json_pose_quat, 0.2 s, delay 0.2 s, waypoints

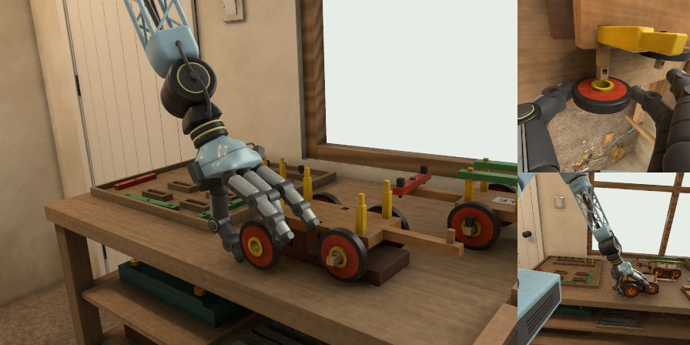R 561 -320 876, 7 -50 -87, 11 -86 50, 77, tips 0 -54 176, 30 95 176, 0 47 178, -30 95 176. Camera 123 -890 1181, 60 76 -26, 77 -63 -6
{"arm": {"position": [0.561, -0.320, 0.876], "rotation": [0.259, 0.964, 0.063, 0.018], "gripper": 0.077, "thumb": [0.000, -0.054, 0.176], "index": [0.030, 0.095, 0.176], "middle": [0.000, 0.047, 0.178], "ring": [-0.030, 0.095, 0.176]}}

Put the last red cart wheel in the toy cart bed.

{"arm": {"position": [0.570, -0.318, 0.874], "gripper": 0.063, "thumb": [0.000, -0.034, 0.174], "middle": [0.000, 0.019, 0.173], "ring": [-0.030, 0.094, 0.177]}}
